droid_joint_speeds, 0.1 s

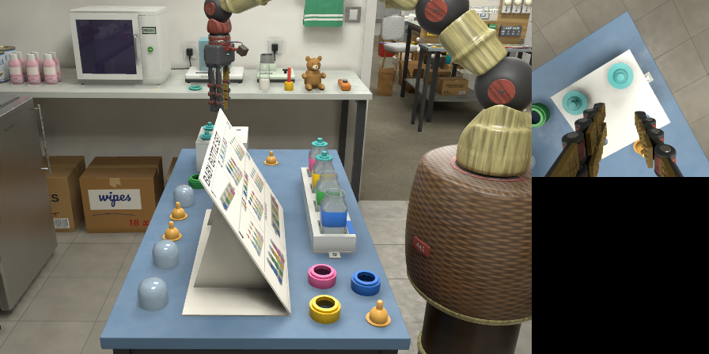R joints 51 45 14 51 0 70 -3, 522 -604 182, -1 0 -100, -74 -67 0, 36. Torso joints 249. Base. Camera 924 867 578, -32 -86 -39, -94 35 1

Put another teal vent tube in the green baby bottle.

[0.01, 0.48, -0.24, -0.49, 0.00, 0.32, 0.09, 0.72, 0.000, 0.000, 0.000, 0.00]
